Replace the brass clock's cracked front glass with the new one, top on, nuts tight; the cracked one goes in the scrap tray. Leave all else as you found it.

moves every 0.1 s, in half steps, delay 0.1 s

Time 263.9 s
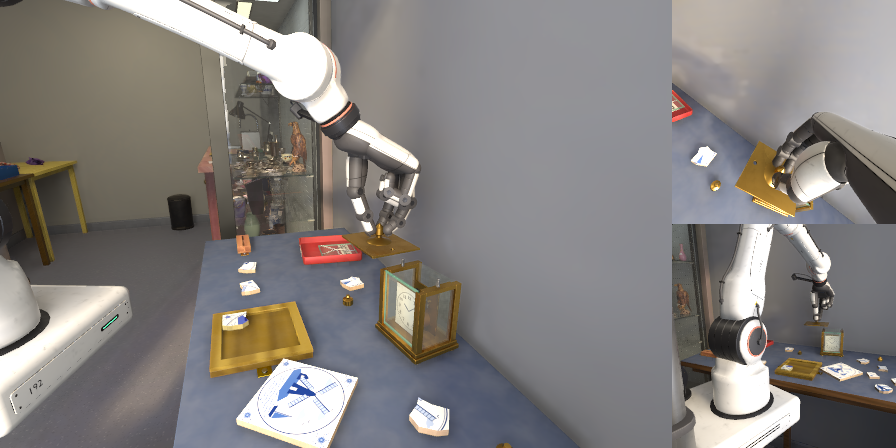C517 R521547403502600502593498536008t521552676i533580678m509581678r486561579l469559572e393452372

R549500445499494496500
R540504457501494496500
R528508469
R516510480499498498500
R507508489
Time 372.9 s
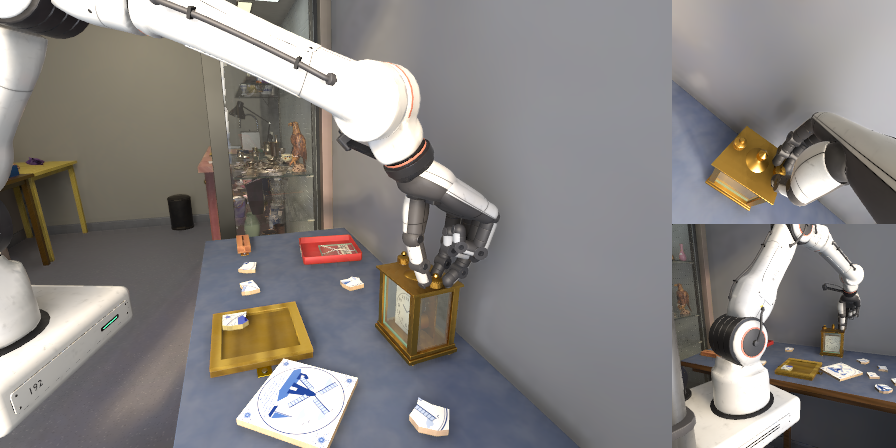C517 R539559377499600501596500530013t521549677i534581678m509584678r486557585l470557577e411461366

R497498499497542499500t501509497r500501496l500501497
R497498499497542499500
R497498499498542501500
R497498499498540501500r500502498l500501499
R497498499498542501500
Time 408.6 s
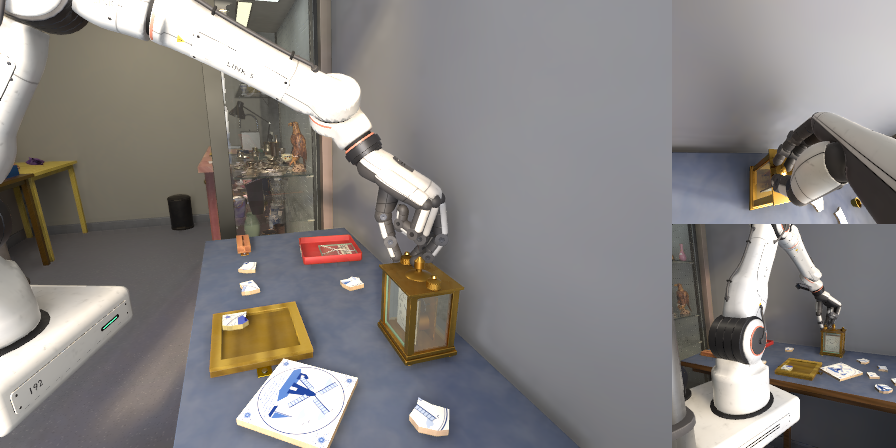C517 R532559400500600501593500464014t522548676i534582677m509584678r486559580l469560573e406459380

R499496498497522499500
R499496498498510501500
hold
hold
R497496497500498500500t500507498i500498499m500496498
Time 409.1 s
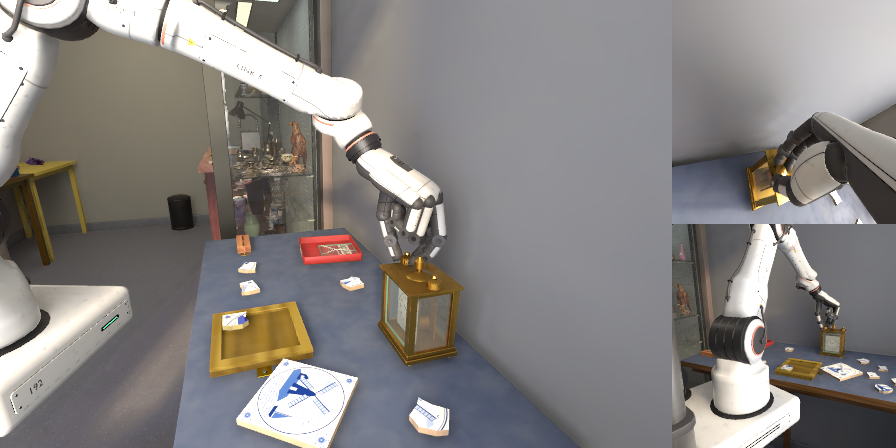C517 R532559400500600500589500454014t521548676i533582677m509584678r486561580l469560572e407460382

R497496497500494500500t500502500i500499500m500499500
R499496496500484500500t500499500i500501500m500501500
R499496496500474500500t500499500i500501500m500501500
R497496497500458500500t500498500i500502500m500502500
R495498497503448501500t499498500i500503500m500503500
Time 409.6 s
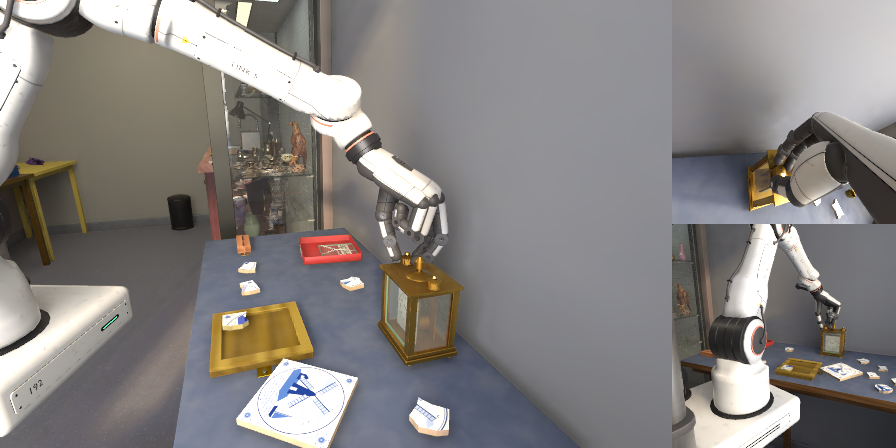C517 R532559399500600499595500468017t522546677i534584677m509585678r486561580l469560572e406459381

R497498497503450501500t499497500i500503500m500504500
R497498497502456499500
R497496499504458499500i500502500r500499502l500499502
R497496499504458499500i500502500r500498506l500500504
R499496496502458499500r500498505l500498505
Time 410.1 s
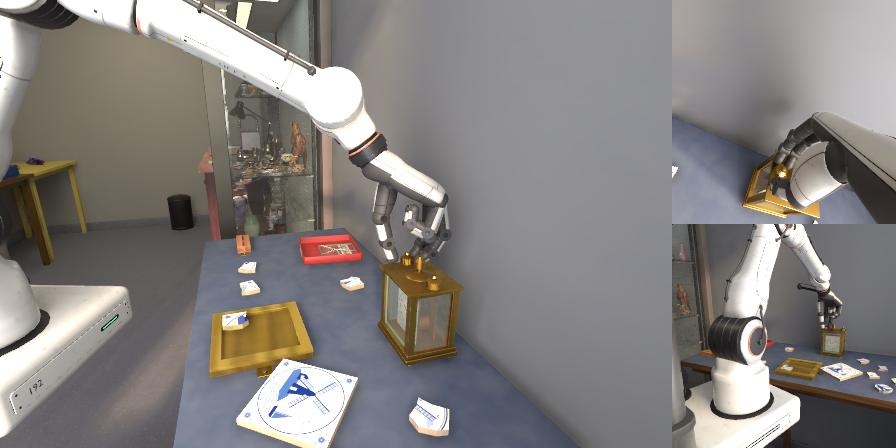C517 R532559399499600499599501511024t521543677i534587677m509590678r486560581l469559573e405458376

R499498498502460499500i500502501r500498509l501497508
R499498498504458499500
R499498498504454499500r500499507l501500504
R499496496504452499500r500500503l501500502
R499496498504446499500r500500503l501500502
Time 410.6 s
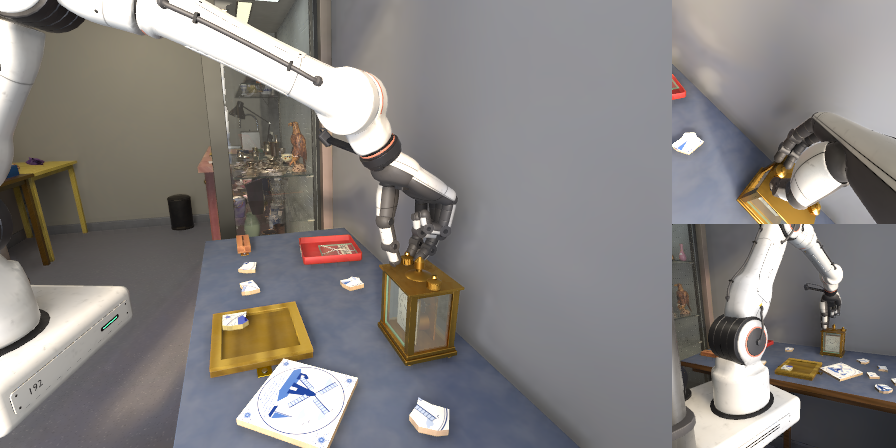C517 R532559399500600499584501554026t521543677i534590678m509590678r486557592l469557582e410460371

R499496498502438499500
R499498498503438501500l500499501
R499498498504444501500l500499501
R499500498504454501500
R499500498503464501500
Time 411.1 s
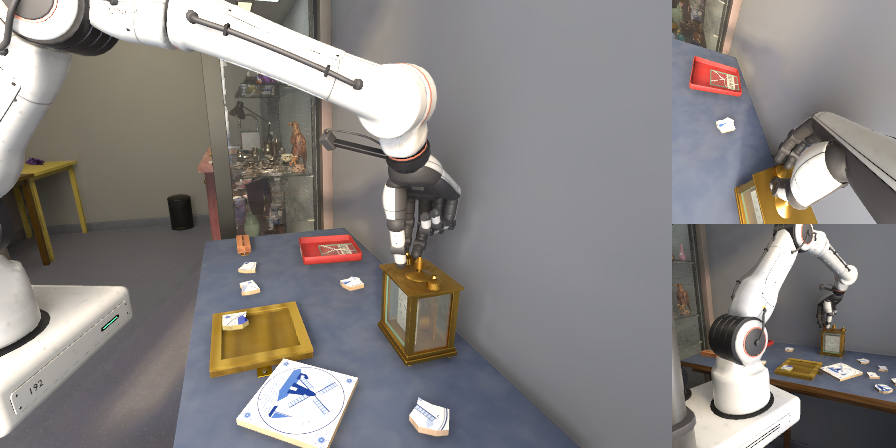C517 R532559399500600499550501587026t521543677i534590678m509590678r486557594l470555585e419467368

R499500498502478499500
hold
hold
hold
Rt500501500i500498500m500499500
Rt500506500i500494500m500495500
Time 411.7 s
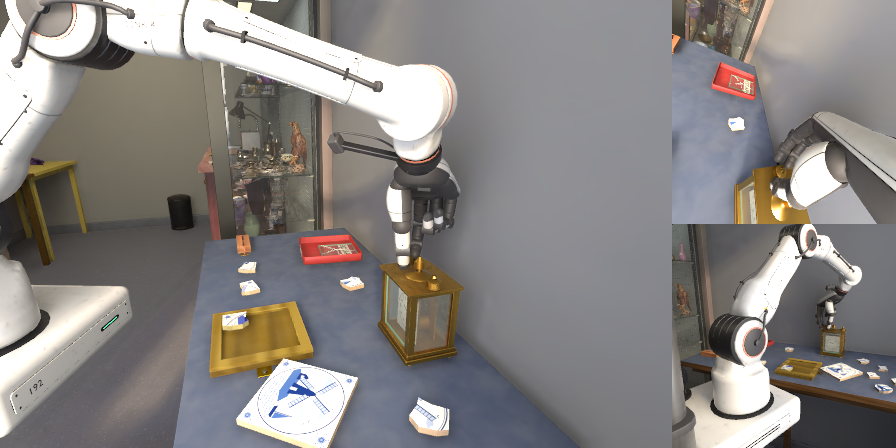C517 R532559399500600500538500593026t521543677i534590678m509590678r486557594l470555585e424472367

R497498499500502500500i500494500
Rt500506500i500493500m500495500
Rt500500499i500493500m500495500
R498498501500502500500i500493499m500500499
R497498499500504500500t500504499i499498499m500498499
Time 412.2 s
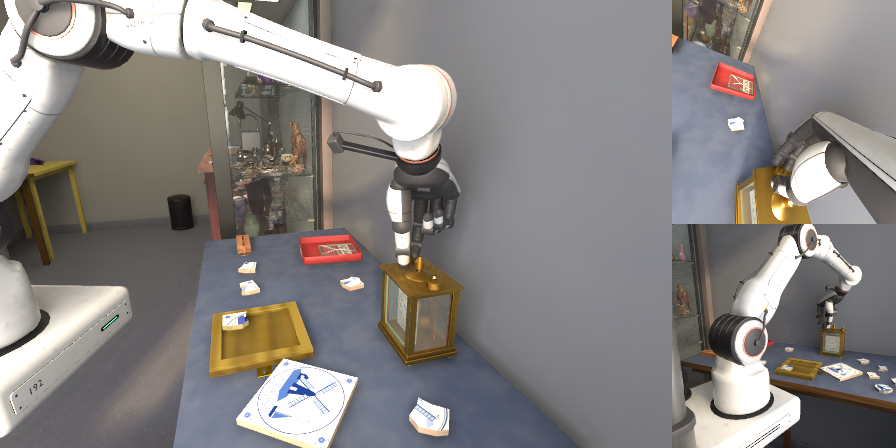C517 R532559399500600500539500592016t521546677i534581679m509584679r486557594l470555585e423471367

R497498497500514500500t501510498i499499498m500498498r500500498l501501498
R499496498500526500500t501513497i499498498m500495498r500500496l501501496
R498496501500540500500t501510498i499496499
R498496501499552498500t501510498r500500496l501501496
R497496499499560498500t501510497i499495498r499500496l501501496
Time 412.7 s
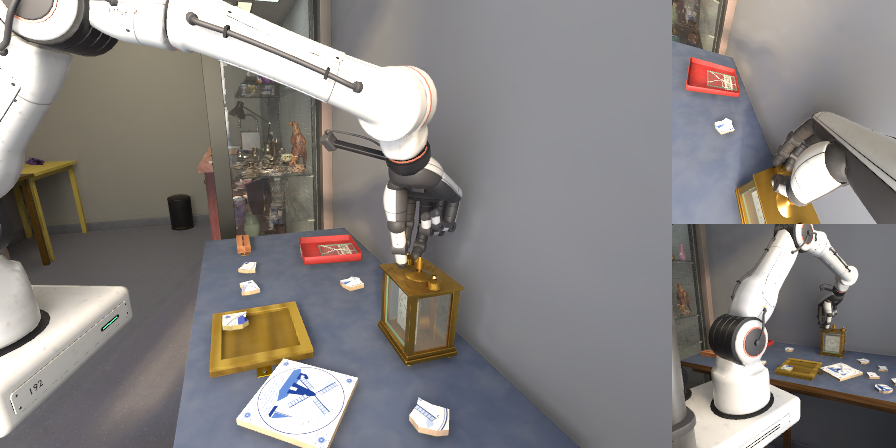C517 R532559399499600500564500577013t521548677i534581678m509585678r486557590l470556581e416465369

R497496499497562499500t501511497i499495498m500494498r499500496
R499498498497556499500r500501496l500500497
R499496498497548499500r500501496l500500497
R497496499497544499500r500501496l500501497
R497498499497542499500
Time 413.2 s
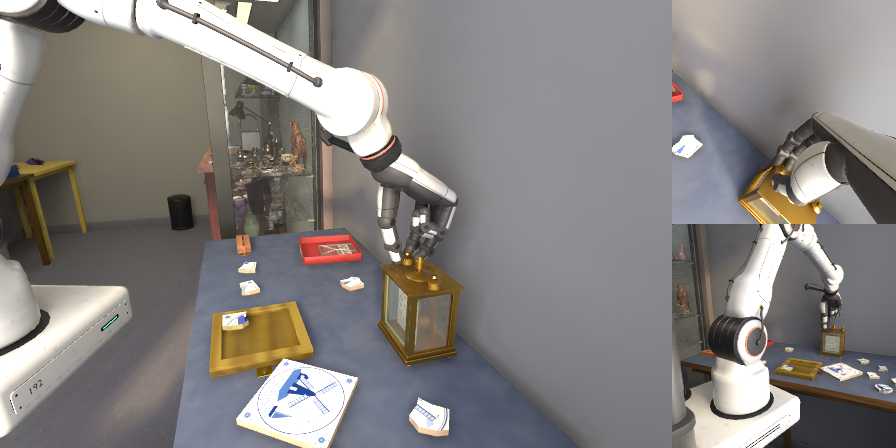C517 R532559399499600501592501539013t522549677i534581678m509585678r486558584l470557576e408460372

R497498499497540499500r500501497l500501498
R499498498497540499500
R499496498497540499500r499502498l500501498
R499496498497542499500
R499498496498544501500
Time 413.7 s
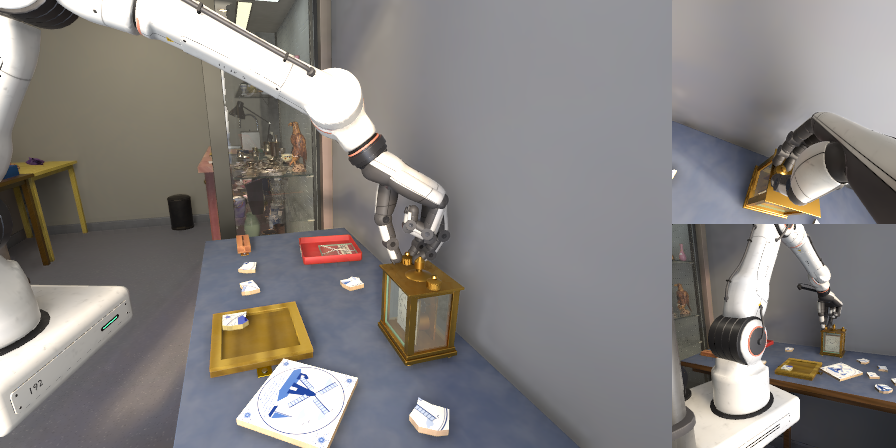C517 R532559399500600500600500498013t522549677i534581678m509585678r486560580l469559572e404458376

R499498496498546501500r500502499
R499496496497548499500
R499496498497544499500
R499496496497534499500
R499496496498522501500
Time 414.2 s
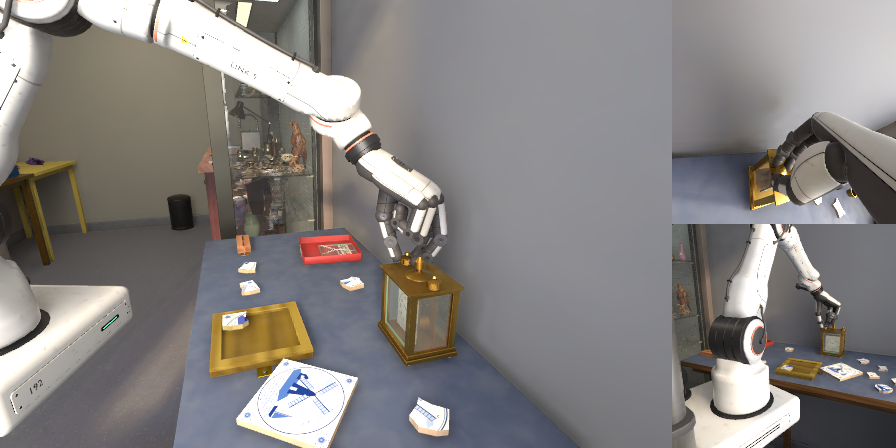C517 R532559399500600500592500461013t522549677i534581678m509585678r486561580l469559572e406459380

R499496496500510500500
hold
R497496499
hold
Rt500505499i499498500m500497499
R497496499500498500500t500499500i500500501m500499500
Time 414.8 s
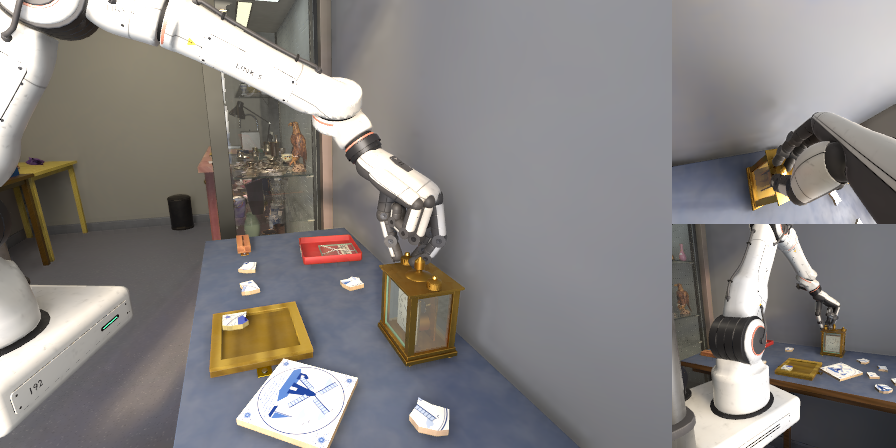C517 R532559399500600500589500454013t522548677i534581678m509585678r486561580l469559572e407460382

R497496499500490500500i500501500m500501500
R497496497500478500500t500499500i500502500m500502500
R497496497500466500500t500498500i500502499m500502500
R497496497502454499500t500497500i500503500m500503500
R497498497502448499500t500495499i500507499m500505499r500497504l501498504
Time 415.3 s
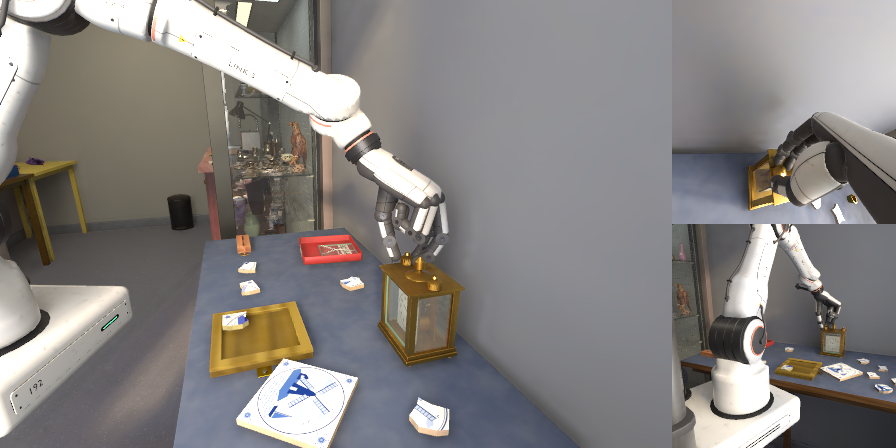C517 R532559399500600499598500478020t522545677i534584678m509587679r486561580l469559572e405458379

R497498497502454499500t500497500m500503500r500498504l500498505
R499498498502458499500t500499500i500504500m500501500r500497509l501498509
R499498496503460501500r500498507l501498506
R497498497503460501500r500500505l500500504
R497498499504458499500r500500503l500500502
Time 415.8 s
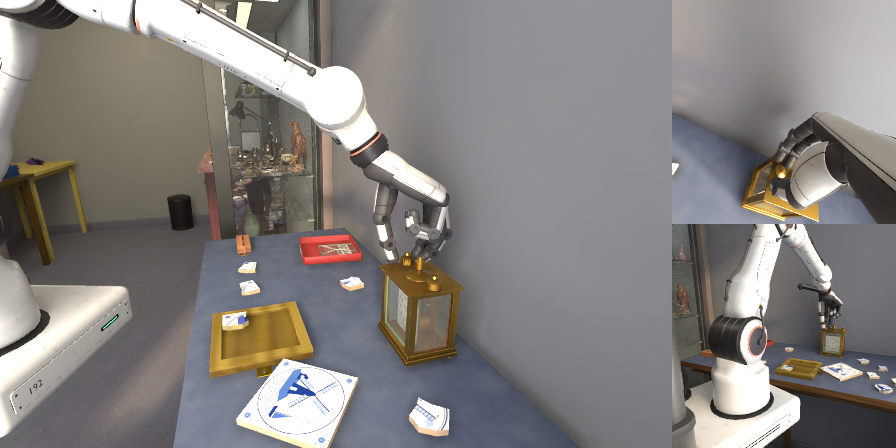C517 R532559399499600499599501515026t522543677i534590678m509590678r486557589l469556581e405458375

R497498499504458499500r500500503l501500503
R499498498502458499500r500500503l501500502
R499498498503454501500r500500503l501500502
R497498499503450501500r500499502l500500501
R497498497504444501500r500499501
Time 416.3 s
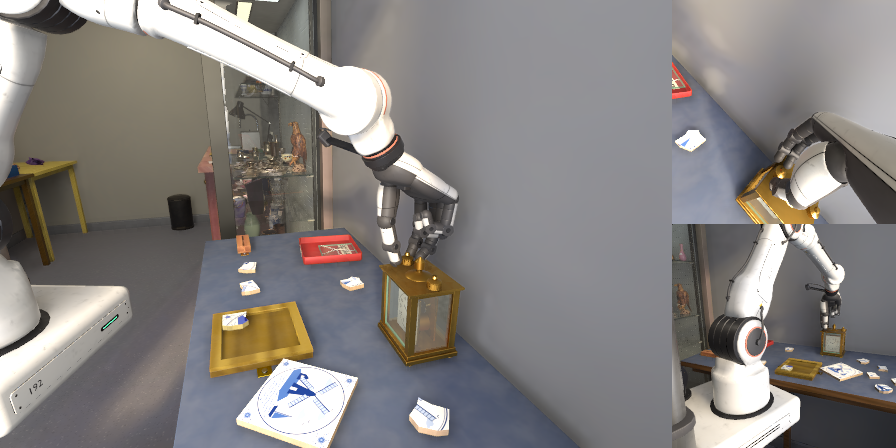C517 R532559399500600499581501558026t522543677i534590678m509590678r486558594l470556584e410461371

R497498499504438501500
R499500498503440501500
R499500498503450501500
R497500499503460501500
R497500499503472501500
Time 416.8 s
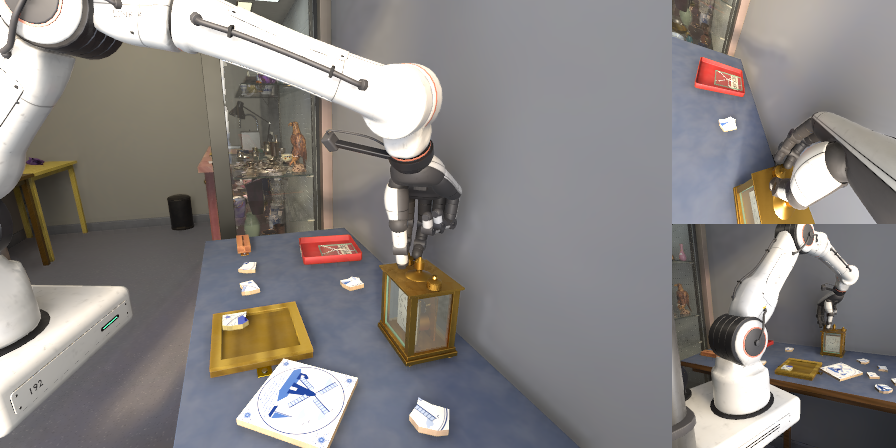C517 R532559399501600499546500589026t522543677i534590678m509590678r486557594l469556585e420468368

R497500499501486502500
R497500499501496502500
R497498499
hold
Rt500504500i499496500m500496500
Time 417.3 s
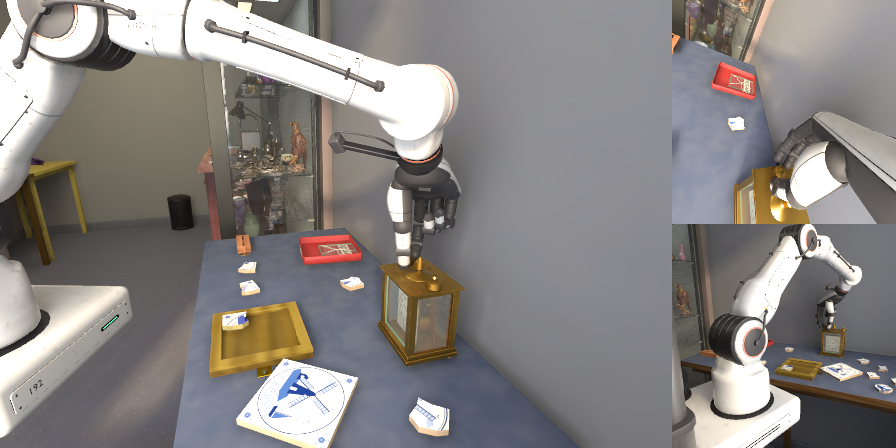C517 R532559399500600500538500593026t522543677i534590678m509590678r486557594l469556585e424472367

Rt500506500i499494500m500494500
R497498499500502500500t500506500i500494500m500494500
Rt500501500i500494500m500494500
Ri500494500m500498500
R498498501500502500500i500494499m500499499
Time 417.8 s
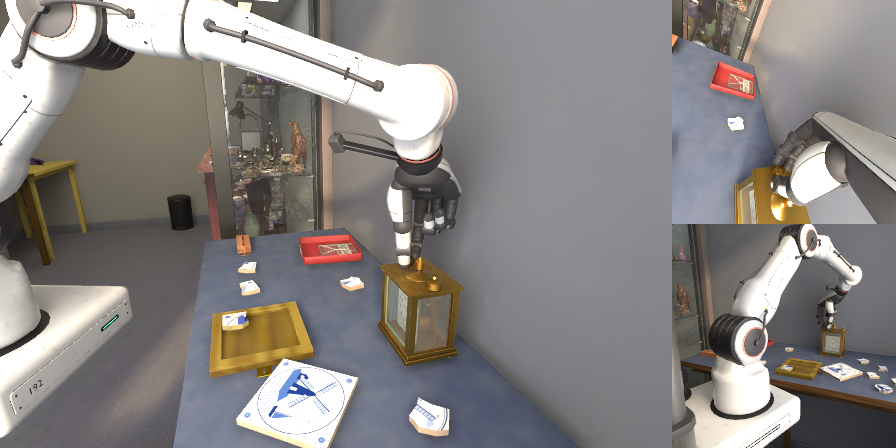C517 R532559399500600500538500592017t522545677i534582679m509584679r486557594l469556585e424472367

R497498499500504500500t500507498i500499499m500497498
R497498499500514500500t501511497i499499499m500496498r500501497l501500497
R497498499500528500500t501511497i499499499m500495498r500500496l501501496
R497496499500542500500i499497499r500500496
R497496499499552498500t501511497r500500496l501501496
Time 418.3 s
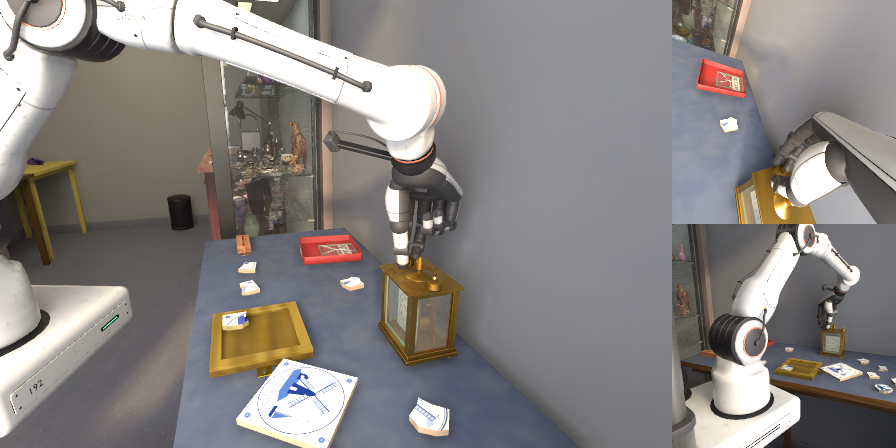C517 R532559399499600500553500585015t521547677i534582678m509583678r486557591l470557581e421469368

R498496501499560498500t501511497i499495498m499494498r500500496
R498496501499562498500t501512497r500500496l501501497
R497498499497556499500r500501496l500501497
R497498499497546499500i499496499r500501496l500501497
R497496499497544499500r499501496l500501497
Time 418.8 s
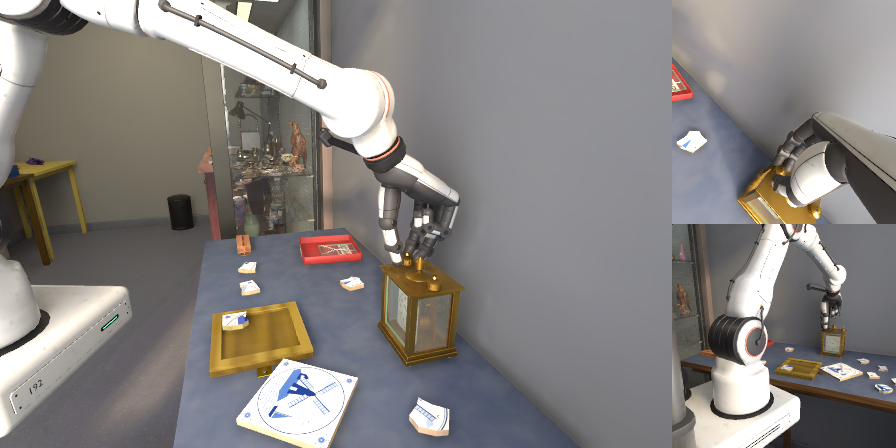C517 R532559399499600501589501546014t521548677i534582678m509584678r486558585l470558576e410461371

R497496499497542499500
R498498501497542499500i499495498m500493497r499501497l500501497
R498498501497540499500
R497498499497540499500
R497498499497542499500t501511497r500502499
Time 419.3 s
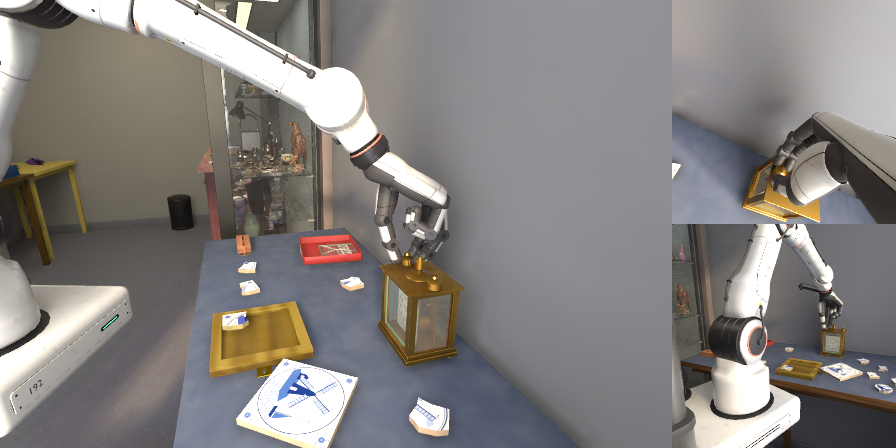C517 R532559399499600501600500508014t521548677i534582678m509584678r486559580l469560573e405458375

R497496499498542501500
R497498499498544501500
R497498499496548501500
R497496499496544499500
R497496499497536499500
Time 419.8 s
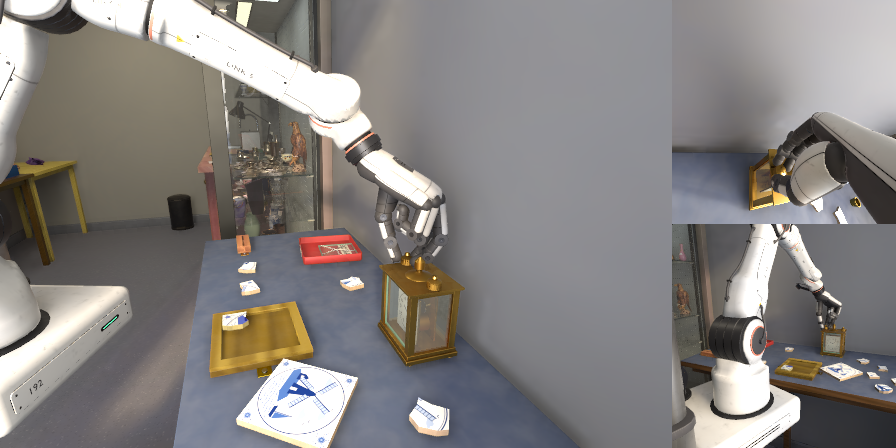C517 R532559399500600501593500463014t521548677i534582678m509584678r486560580l469560572e406459380

R497496499498522501500
hold
Rt501509498i499496499m499494498r499501499
Rt501507498r499501500
Ri499497499
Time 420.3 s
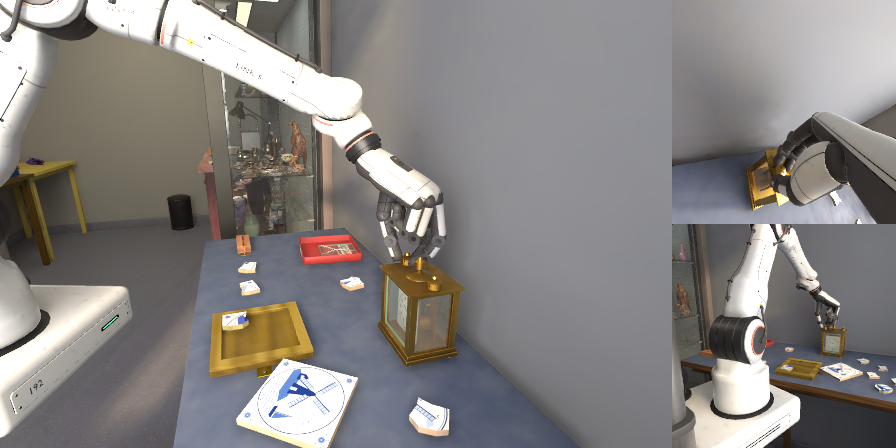C517 R532559399500600500589500455014t521548677i534582678m509584679r486561579l469560572e407460382

Rt500503499i500498499m500497499
R497496497500498500500t499500500i500500499m501500500r501500500
R497496497500490500500t500499500i500501500m501501500
R497496497502480499500t500499500i500502500m500502500
R497496497502464499500t500498500i500502500m500502499
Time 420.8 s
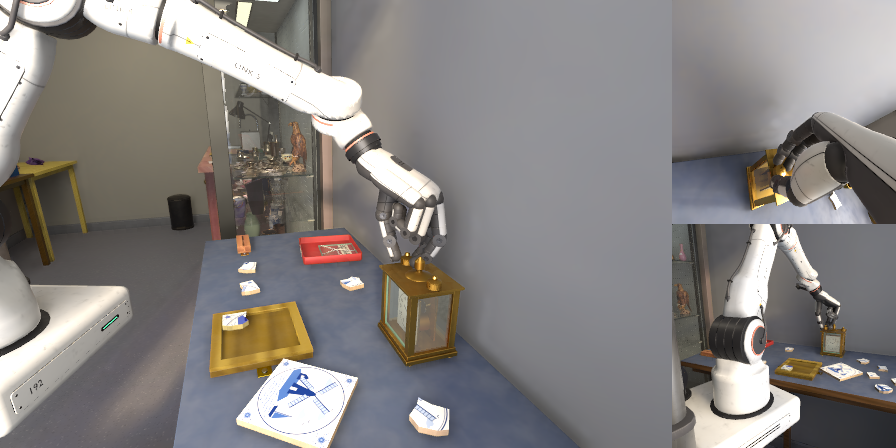C517 R532559399500600500592500462017t521546677i534584678m509585679r486561580l469560572e406459381

R497496497502452499500t500497500i500503500m500504500
R497498499502450499500t500497500i500505500m500506499r499498505l500499502
R497498497502454499500m500503500l501497508
R499496496502458499500r500496506l500498505
R499498496502460499500m500499500r500499507l501498508
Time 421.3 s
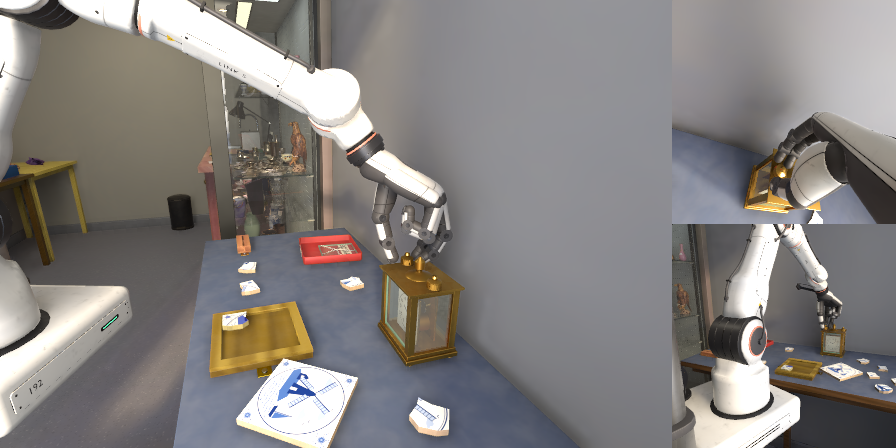C517 R532559399500600499600500504026t521543677i534590678m509591678r486558585l469557578e404458376

R499498498502460499500r500499506l501499506
R497498499503458501500r500501505
R497498497503458501500r500500503
R499498496504456499500r500500503l500500501
R499498498504454499500
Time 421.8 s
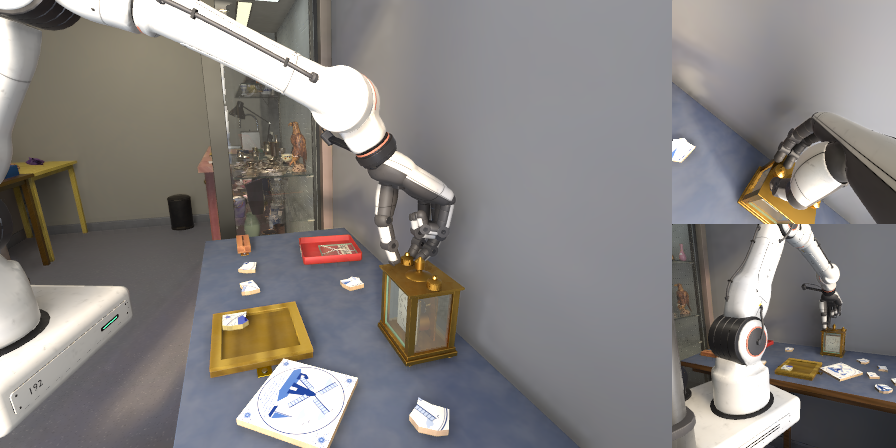C517 R532559399500600499590500543026t521543677i534590678m509590678r486557593l470556584e407459372

R499498498503450501500
R497498499503444501500
R497500499503438501500
R497500499503440501500
R499500496503450501500
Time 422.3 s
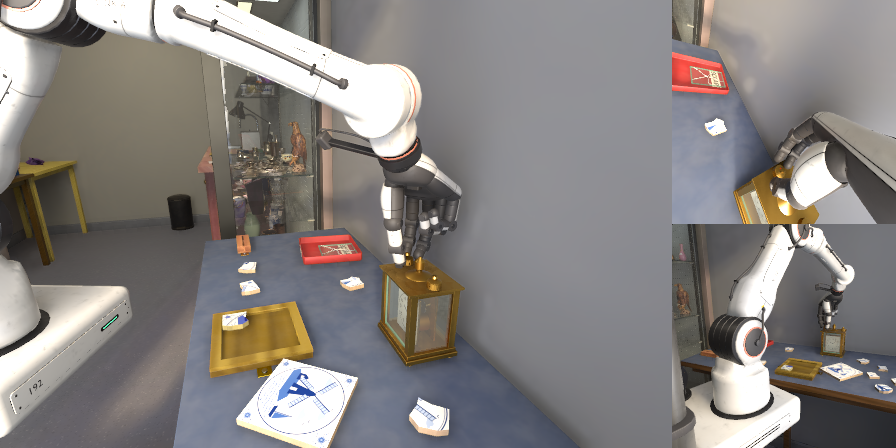C517 R532559399501600499560501580026t521543677i534590678m509590678r486557594l470556584e415464369

R497500499503462503500
R497500499503472503500
hold
hold
R496498499500500500500
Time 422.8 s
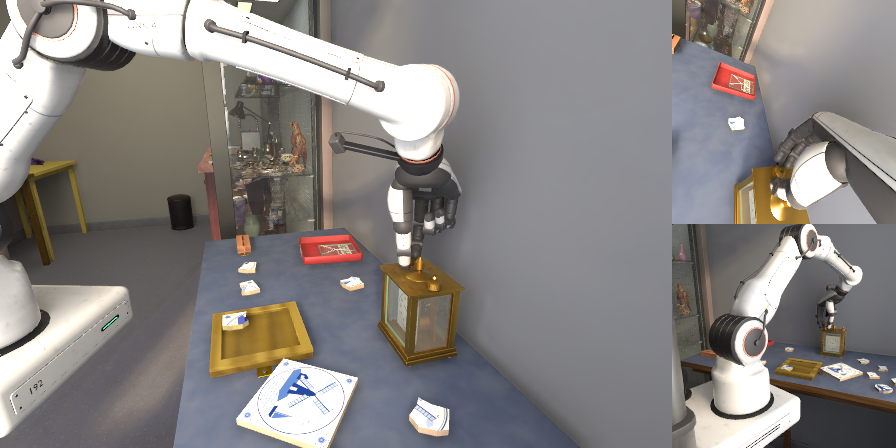C517 R532559399500600500537500593026t521543677i534590678m509590678r486557594l470556584e424472367

hold
hold
Rt500504500i499496500m500495500
R499498498500502500500t500506500i499495500m500494500
Rm500494500
R497498499500502500500t500501500i500495500m500494500
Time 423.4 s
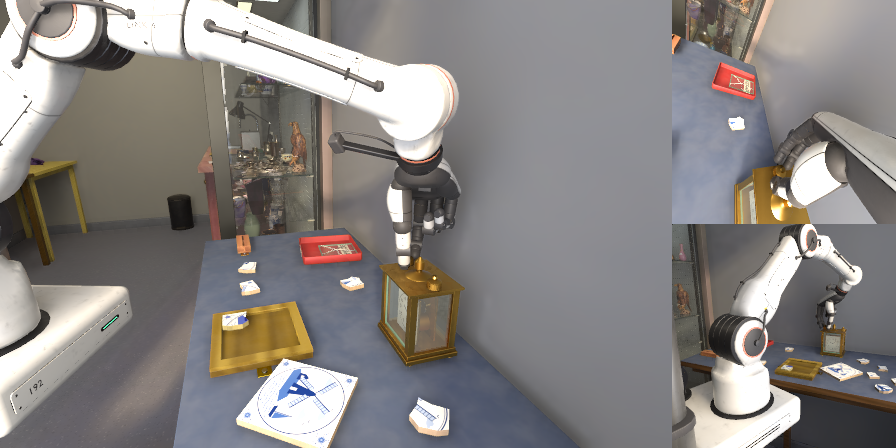C517 R532559398500600500538500593018t522547677i533586678m509585678r486557594l470556584e424472367

Ri500495500m500499499
R497498499500504500500i500495500
R497498499500514500500t500505499i500500499m500497499
R497498499500526500500t501509498i500499499m500494499r500500497l501500498
R497498499500540500500t501510497r500500496l501501496
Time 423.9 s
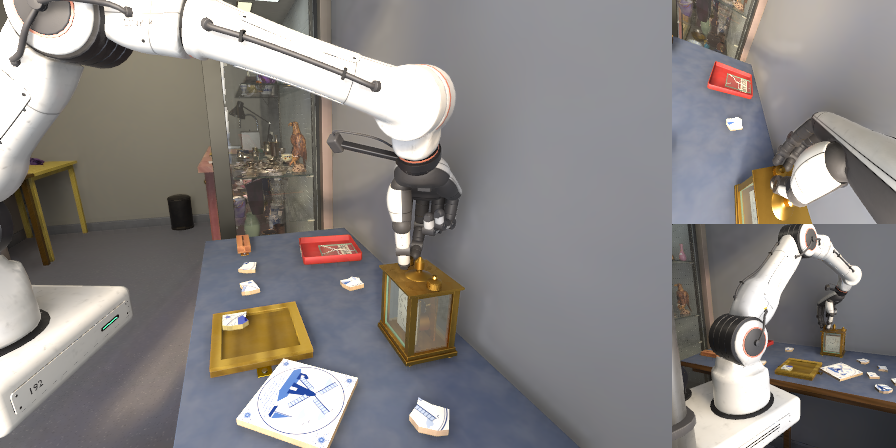C517 R532559399500600500543500590016t521546677i534583678m509585678r486557594l470556584e422470368

R497498499499552498500t501510497i499497499m499494497r500500496
R496498499499560498500t501511497i499496499m499493497r500500496l501501496
R496498501499562498500r500500496l501501497
R498498501497556499500r500500496l500501497
R498498501497550499500r500501496l500500497
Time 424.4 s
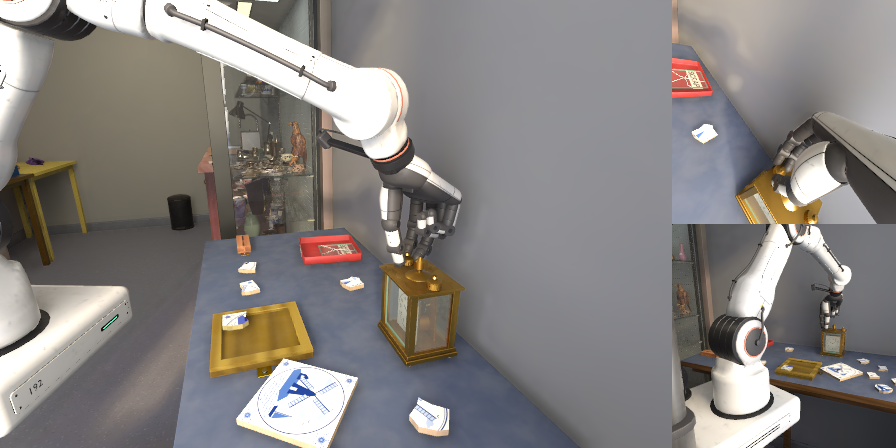C517 R532559399499600501583500555014t521548677i534583678m509584678r486557587l470557578e410461371

R497498499497546499500r500501496l500501497
R496498499497542499500
R497498499497540499500i499496498r499501496l500501497
R497498499497540499500
R498498501497540499500
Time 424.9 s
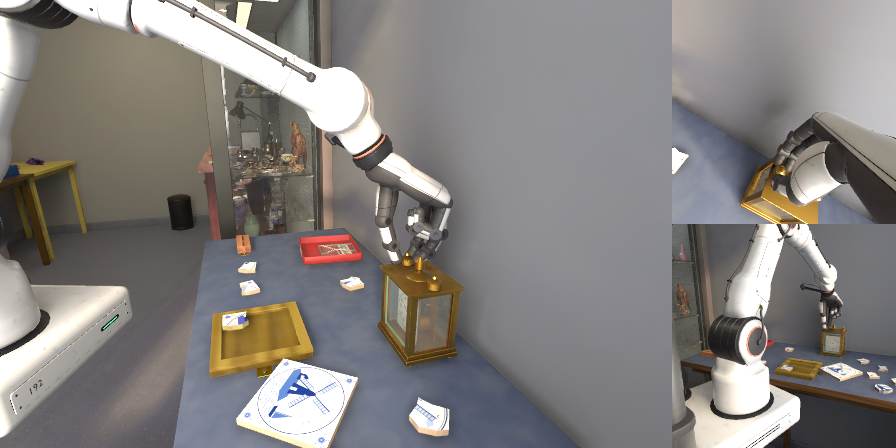C517 R532559399499600501598500520014t522548677i534583678m509584679r486558582l470559575e405458374

R498498501497542499500r500502499l500501499
R497498499498542501500
R497498499498544501500
R497498499498546501500r499502499
R497496499497542499500
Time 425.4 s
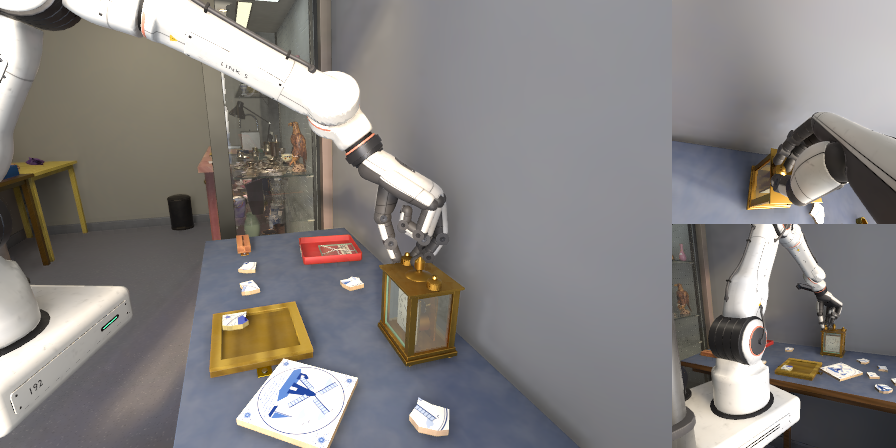C517 R532559399500600501598500480014t522549677i534583677m509584679r486560580l469560573e404458378

R497496499496536499500
R497498499496522501500
R499498498498510501500
R497496499500502500500t500508498i499496499m500494498
Rt500507498i499497499m500495498
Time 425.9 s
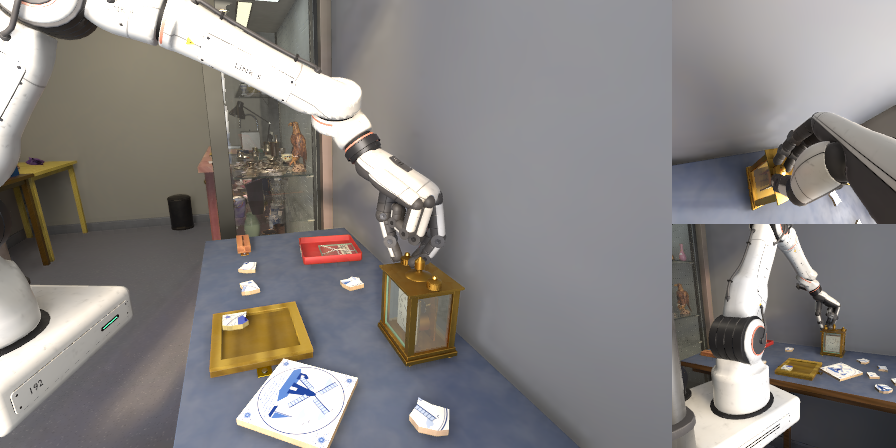C517 R532559399500600500589500454014t522548677i534583677m509583679r485561580l469560573e407460382

hold
Rt500504499i500498500m500497499
R497496497500498500500t500501500i501500500m500499500
R497496497500490500500t500499500i500501500m500501500
R497496499500480500500t500499500i500502500m500502500
R497496497500466500500t500498500i499502500m500502500
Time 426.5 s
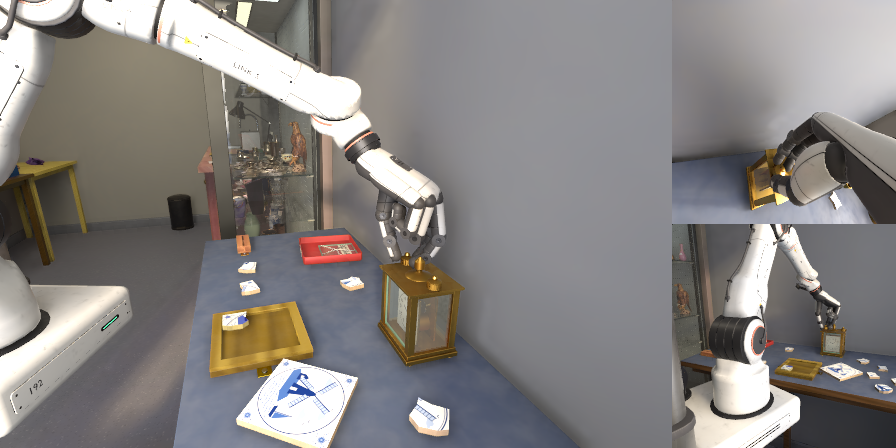C517 R532559399500600500591500459017t522547677i534585678m509585679r485561580l469560573e406460381

R497498497503452501500t500497500i500503500m500503500
R499498496503450501500t500496500i500504500m500506499r500497504l501497503
R499498498502454499500i500504500r501496505l500498504
R497496499502458499500t500499500i500502500m500502499r500498509l501497508
R497496497504460499500r500499506l501499504
